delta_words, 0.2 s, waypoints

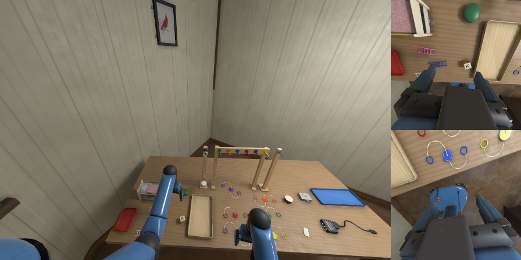R 246 771 266, 0 100 0, 98 0 -20, 94. L -137 771 504, 0 100 0, 98 0 -20, 94. Camera 1753, 0 50 87, 100 0 0

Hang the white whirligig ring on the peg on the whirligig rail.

hold
